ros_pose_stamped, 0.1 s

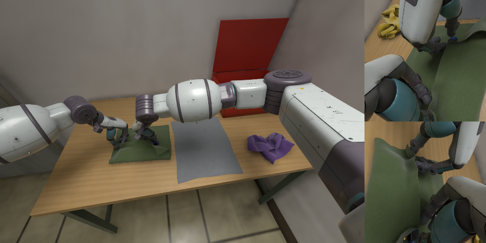R 678 42 857, 4 -35 -94, 65 72 -24, 15, tips 22 40 153, 30 76 155, 6 76 154. L 685 204 851, -16 18 -97, -66 71 24, 12, tips 21 -42 153, 30 -74 155, 6 -74 155. Base. Head -12 45. Camera 206 -17 1421, 69 -15 -71, -21 -98 0
right_pose: {position: {x: 0.6779, y: 0.0422, z: 0.8569}, orientation: {x: 0.338, y: 0.924, z: -0.161, w: 0.080}}
right_gripper: {position: 0.0154}
right_thumb: {thumb_x: 0.0215, thumb_y: 0.0400, thumb_z: 0.1534}
right_index: {index_x: 0.0298, index_y: 0.0757, index_z: 0.1547}
right_middle: {middle_x: 0.0056, middle_y: 0.0759, middle_z: 0.1545}
left_pose: {position: {x: 0.6852, y: 0.2037, z: 0.8511}, orientation: {x: 0.360, y: -0.925, z: -0.115, w: 0.041}}
left_gripper: {position: 0.0119}
left_thumb: {thumb_x: 0.0212, thumb_y: -0.0419, thumb_z: 0.1534}
left_index: {index_x: 0.0303, index_y: -0.0741, index_z: 0.1546}
left_middle: {middle_x: 0.0060, middle_y: -0.0744, middle_z: 0.1546}
base: {forward: 0.0000, left: 0.0000, turn_left: 0.000}
head: {pan: -0.211, tilt: 0.786}

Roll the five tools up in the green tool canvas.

right_pose: {position: {x: 0.6827, y: 0.0404, z: 0.8598}, orientation: {x: 0.335, y: 0.926, z: -0.152, w: 0.080}}
right_gripper: {position: 0.0187}
right_thumb: {thumb_x: 0.0215, thumb_y: 0.0390, thumb_z: 0.1534}
right_index: {index_x: 0.0298, index_y: 0.0781, index_z: 0.1545}
right_middle: {middle_x: 0.0055, middle_y: 0.0784, middle_z: 0.1543}
left_pose: {position: {x: 0.6896, y: 0.2046, z: 0.8540}, orientation: {x: 0.360, y: -0.925, z: -0.109, w: 0.040}}
left_gripper: {position: 0.0168}
left_thumb: {thumb_x: 0.0212, thumb_y: -0.0399, thumb_z: 0.1534}
left_index: {index_x: 0.0303, index_y: -0.0761, index_z: 0.1547}
left_middle: {middle_x: 0.0060, middle_y: -0.0754, middle_z: 0.1546}
